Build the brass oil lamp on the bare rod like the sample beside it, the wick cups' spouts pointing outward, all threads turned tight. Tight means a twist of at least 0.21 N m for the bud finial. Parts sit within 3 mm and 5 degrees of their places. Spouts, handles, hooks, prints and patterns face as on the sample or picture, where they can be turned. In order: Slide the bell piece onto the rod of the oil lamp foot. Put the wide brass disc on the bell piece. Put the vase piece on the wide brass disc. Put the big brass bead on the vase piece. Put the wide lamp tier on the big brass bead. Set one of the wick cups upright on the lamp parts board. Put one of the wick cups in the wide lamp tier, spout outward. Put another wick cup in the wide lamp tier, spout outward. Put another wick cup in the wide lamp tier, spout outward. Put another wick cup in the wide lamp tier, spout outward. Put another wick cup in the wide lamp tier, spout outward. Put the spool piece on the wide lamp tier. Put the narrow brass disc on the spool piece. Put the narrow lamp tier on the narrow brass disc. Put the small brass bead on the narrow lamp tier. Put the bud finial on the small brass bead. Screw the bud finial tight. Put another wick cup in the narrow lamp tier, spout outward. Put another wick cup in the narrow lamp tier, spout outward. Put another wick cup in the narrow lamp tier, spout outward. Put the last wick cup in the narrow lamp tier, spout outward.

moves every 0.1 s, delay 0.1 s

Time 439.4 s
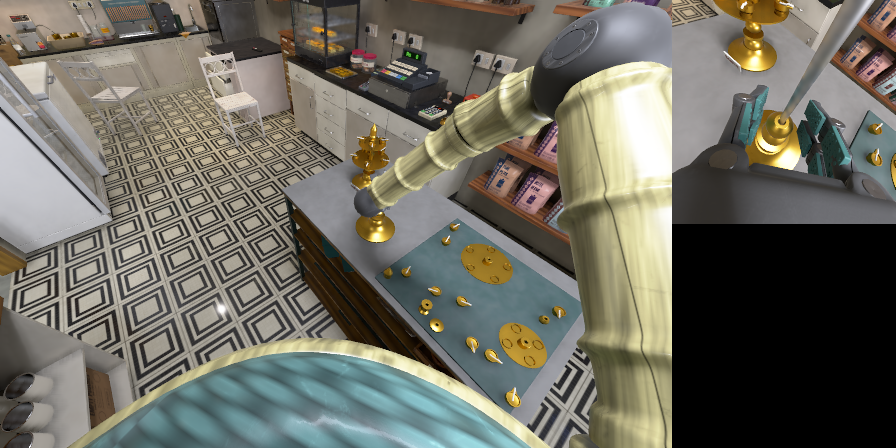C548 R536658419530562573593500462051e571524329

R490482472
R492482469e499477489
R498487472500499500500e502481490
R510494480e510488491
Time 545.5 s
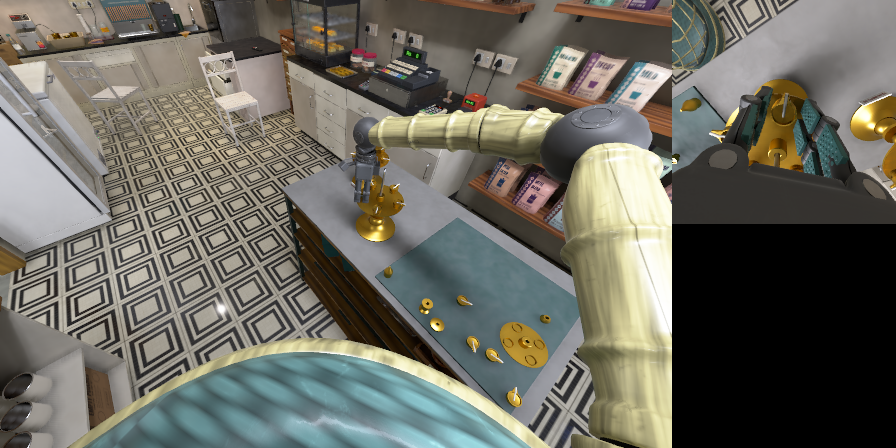C548 R518650419500600499514501599041e591550332

R498466491503508498500
R504476485504511497500
R511489477506517496500
R519500468508524495500
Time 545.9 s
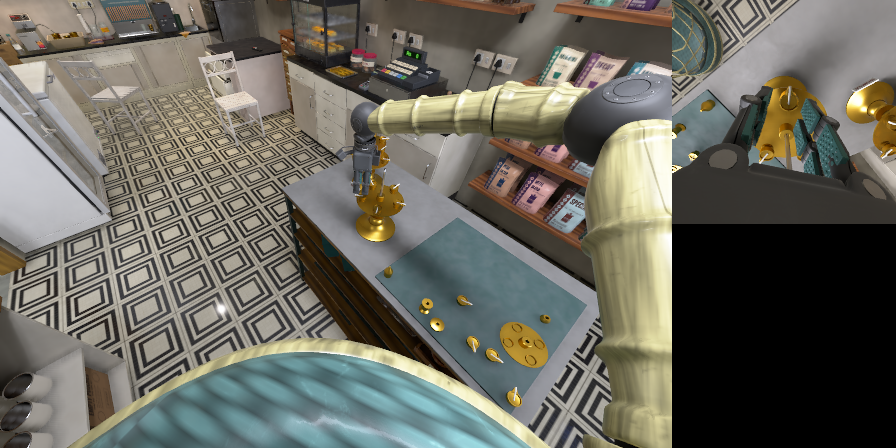C548 R519638415504600505528494596041e594537327

R522505461511528495506
R524508457512529496500e506457479
R523510456513529497500
R522512458514529498500e488457482
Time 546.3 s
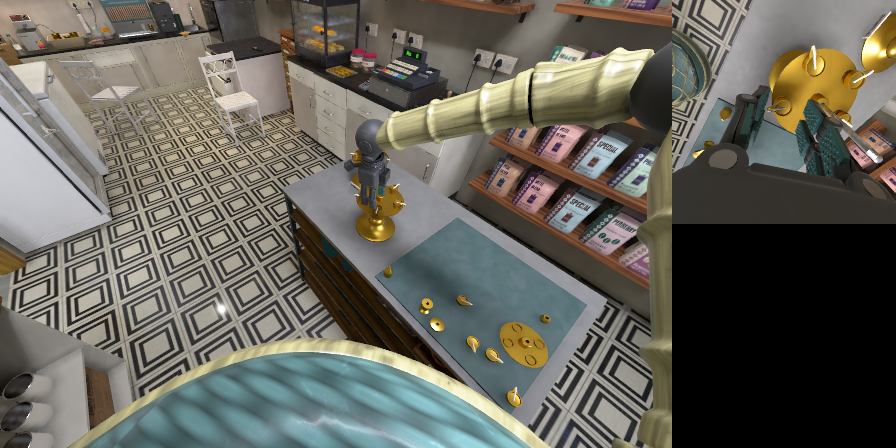C548 R529641398516597518562476575047e596519319

R522512460514528499500e482462485
R522511461514526499500
R521512461514525500500e494484492
R522513461515525501500e518505495
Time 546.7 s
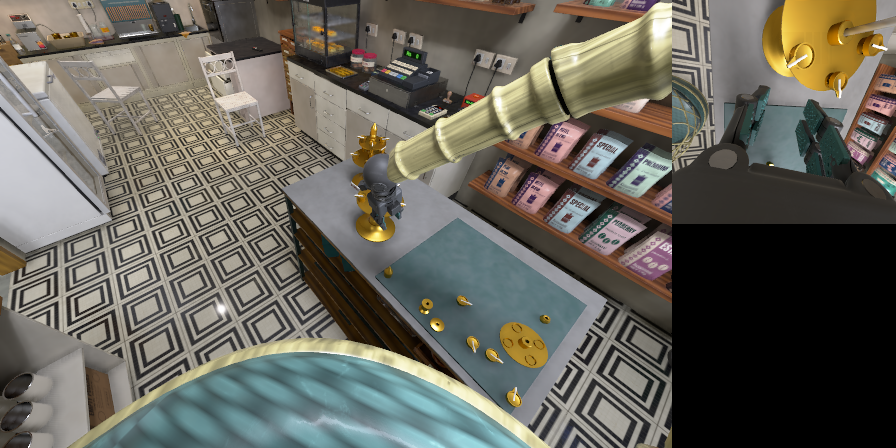C548 R540647378528590532586461533047e592506313

R523513461517526502500e541528499
R524514459519526503500e546535500
R525515458520525504500e533530501
R523515457521525504500e521526503
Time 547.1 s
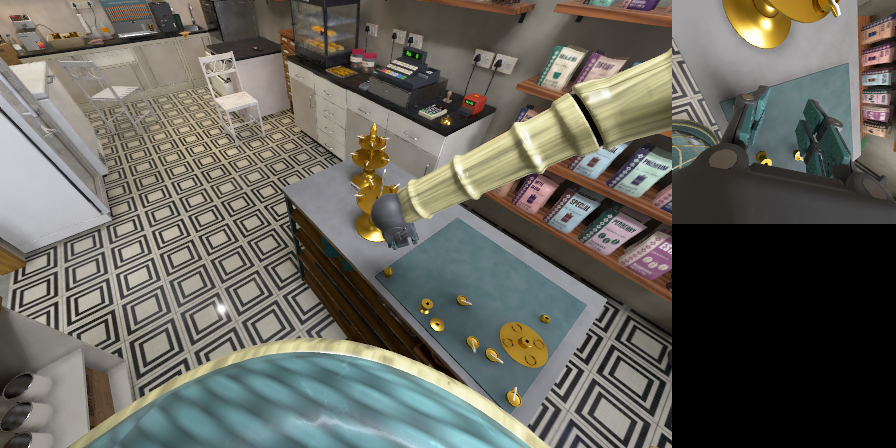C548 R548652363537583542592462494047e607518312

R523515456522525505500
R524517455523524506500
R526521456524523507500
R523525461522520507500
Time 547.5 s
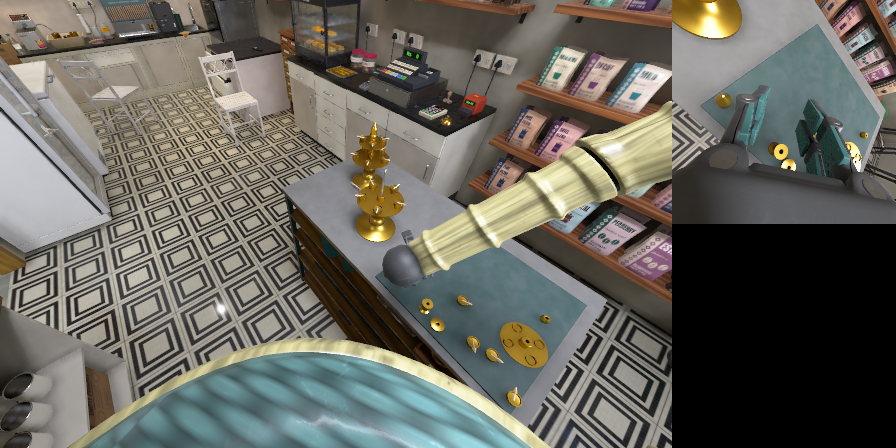C548 R559658344547571553585480451047e617533314

R517530469517515505500
R511531479512510503500
R505528490506506501500
R502520497e496520508
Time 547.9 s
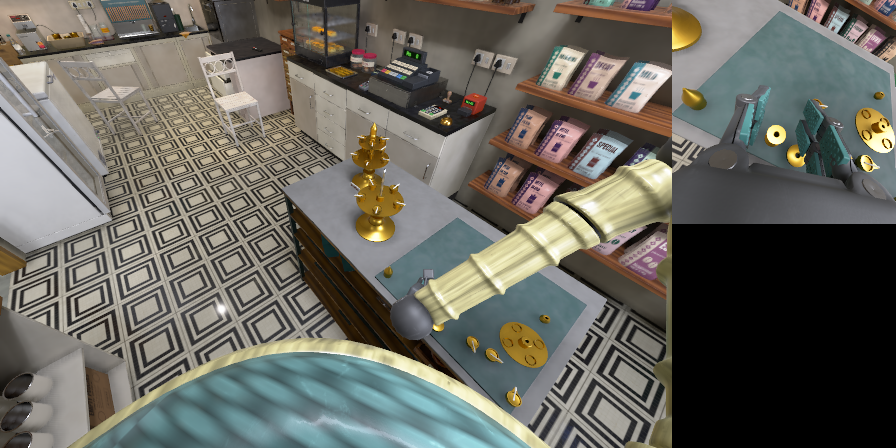C548 R566672332553561559574500433047e620553318

R500509500
R499502500
hold
hold
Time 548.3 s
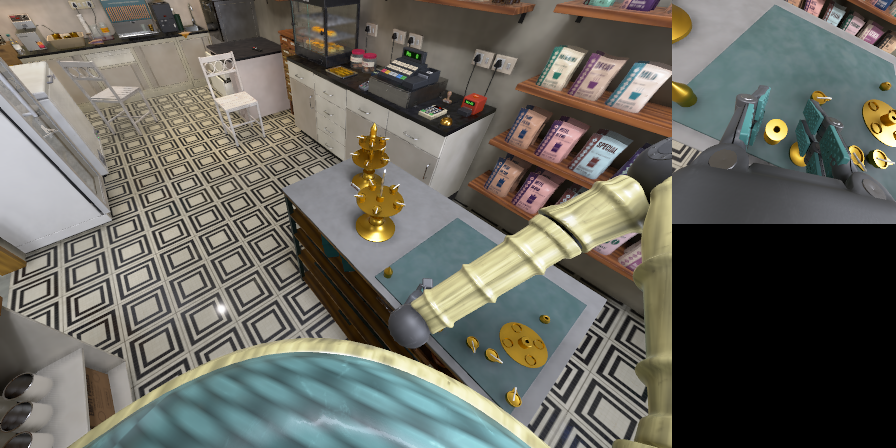C548 R566675332553561558574500433047e619555319

R500504501
R499509501
R499511500
R499510500
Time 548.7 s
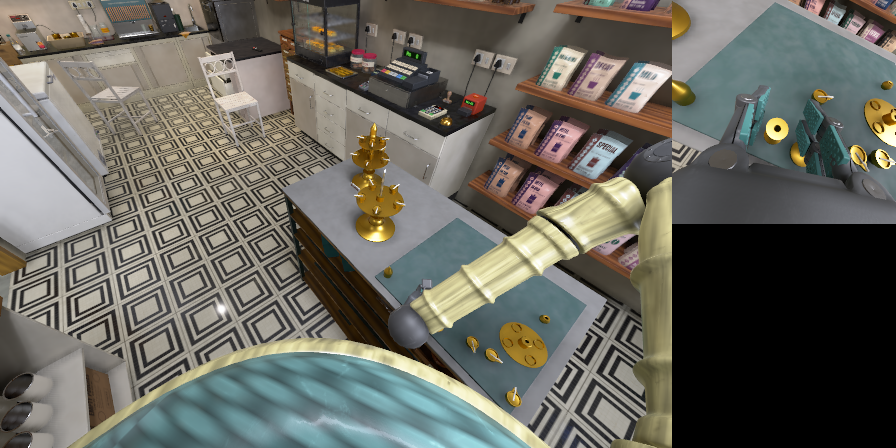C548 R566677332553561558574500433047e619558320

R500509500
R500508500
R500505500
hold
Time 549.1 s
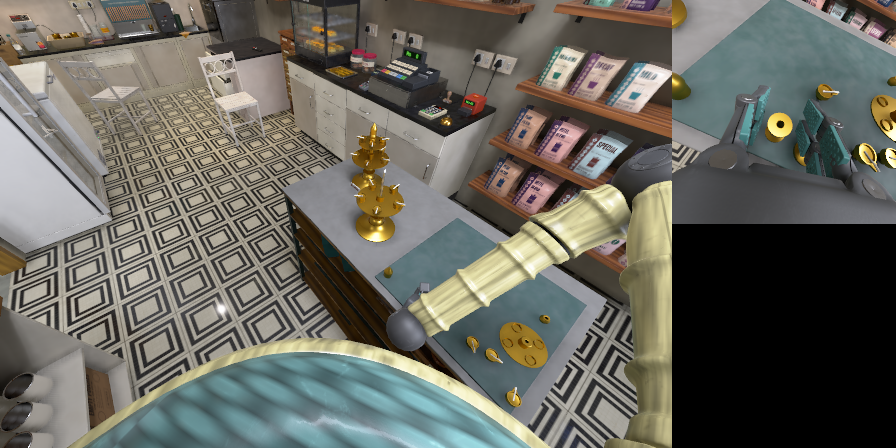C548 R566681332553561558574500433047e618561321

hold
R500500500500500500478
hold
hold
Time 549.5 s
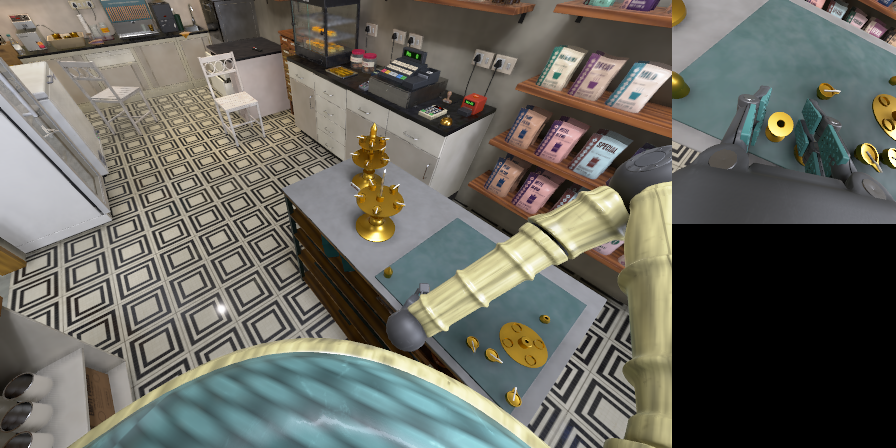C548 R566681332553561558574500433031e618561321

hold
R500498500
R500492500
R499484502500499500504
R495474511e499472496
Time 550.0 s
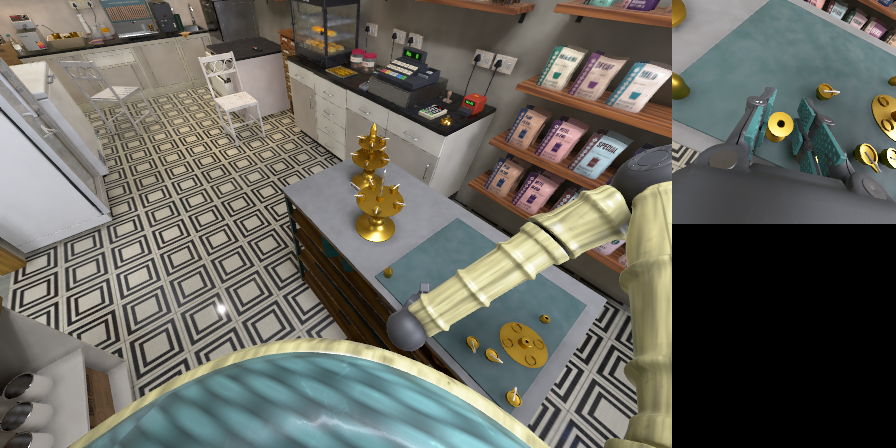C548 R566678332553561559574500433031e619558320

R492466521500498500500
R489463530500497500500
R488465535500496500500
R487467538500495500500
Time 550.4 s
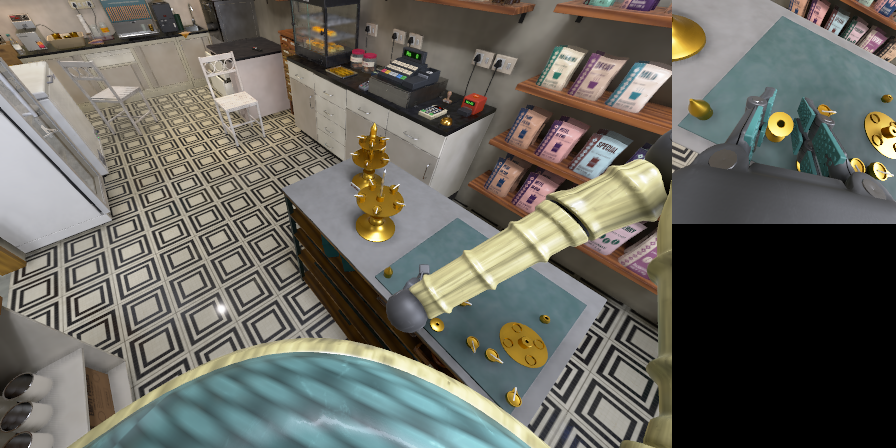C548 R562665342551562560576500435031e618543317

R487467540501495500500e493467492
R486467540501495500500e491469493
R486468540500495500500
R487468540500495500500
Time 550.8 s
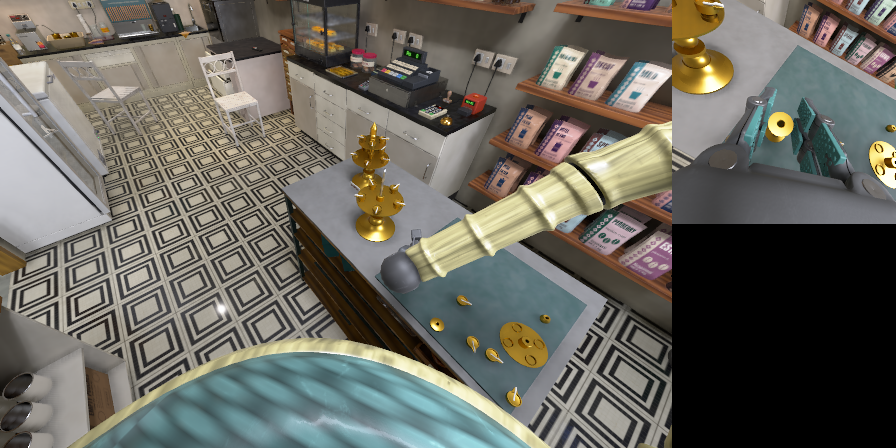C548 R556650361546562564581499441031e615529314

R487468540500495500500
R487468539501495500500
R486468539501495500500
R486469539500495500500
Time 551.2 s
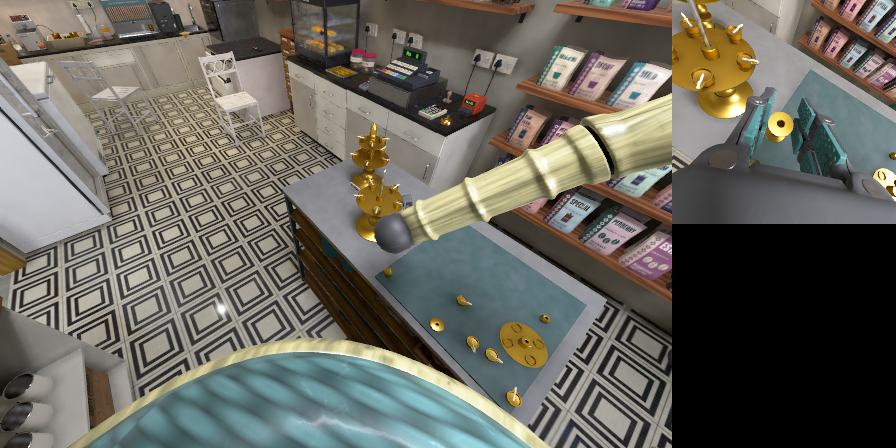C548 R551638377543561566584499446031e612521311

R487468540500495500500
R487468540501495501500
R487468539501495501500e490486497
R486468540500495500500
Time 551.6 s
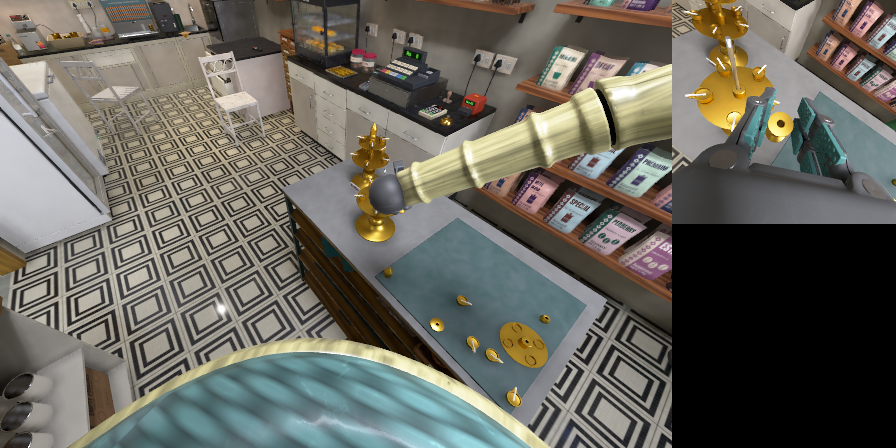C548 R545624394538562569588500452031e608515310

R486469540500495500500
R487470539501495500500
R488473538501495500500
R489480532501496500500
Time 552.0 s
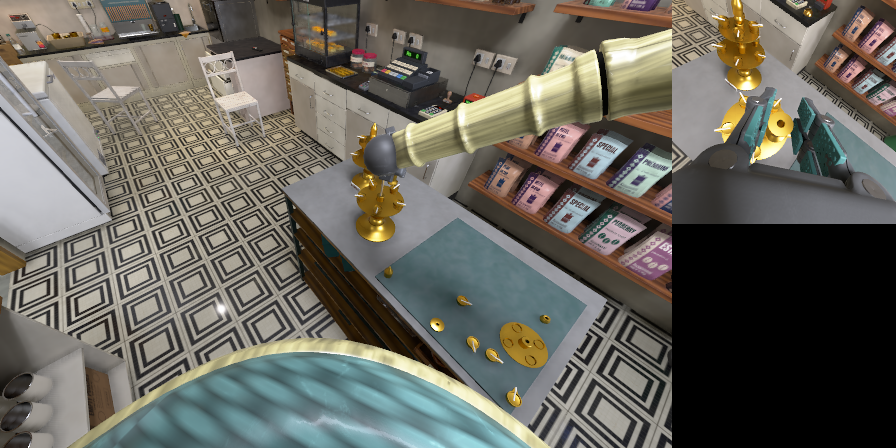C548 R540611411533562571591500459031e603511310

R491489525500497500500
R495501514
R498508505
R500508500
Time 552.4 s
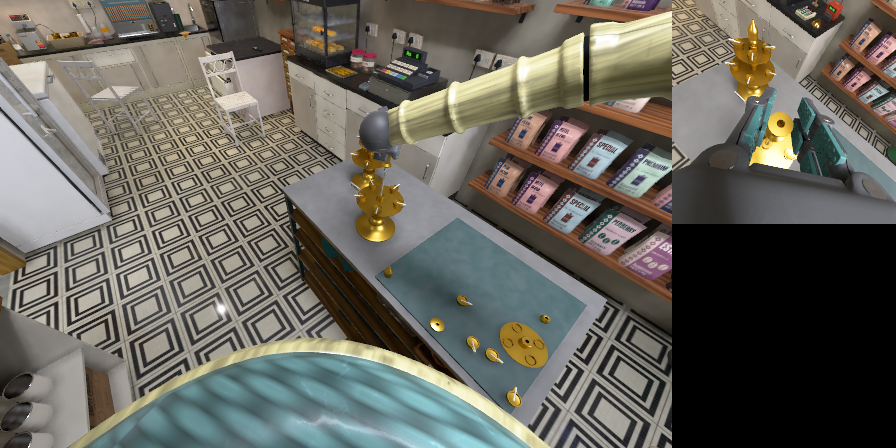C548 R537609421530562572592499462031e601513313

hold
R499500499
hold
hold
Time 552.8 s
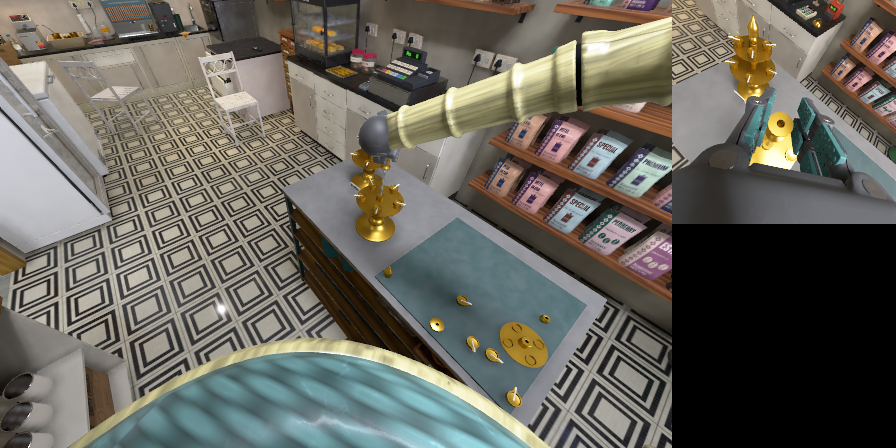C548 R536610421530562573592500462031e601514313

hold
R500500500
R500500500
R500502500
R500504500
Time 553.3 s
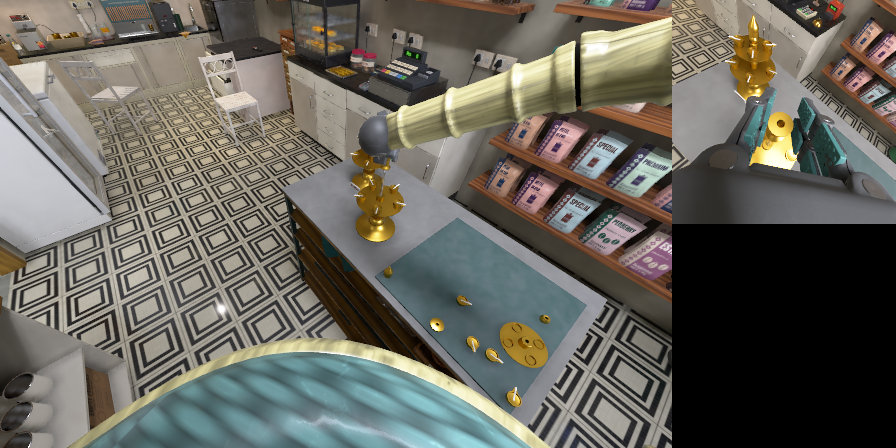C548 R537610421530562572592500462031e601514313

R500505500
R500505500
R500504500
hold
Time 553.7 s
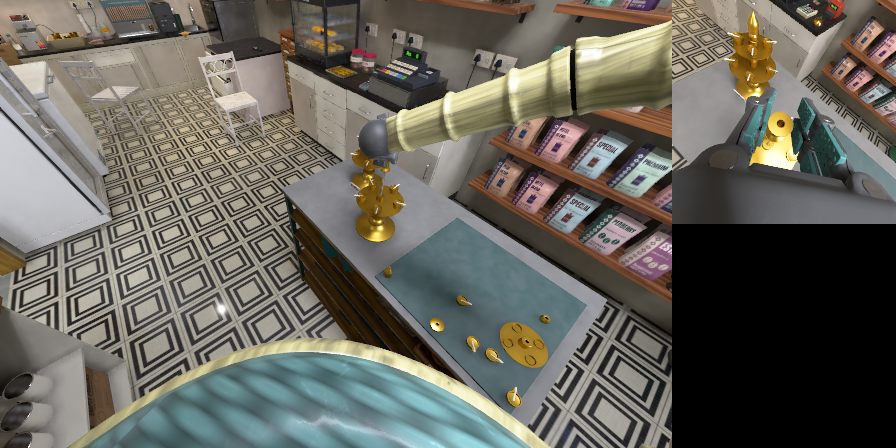C548 R537613421530562572592500462031e601515314

hold
hold
R500505499
R500511499
R499515500
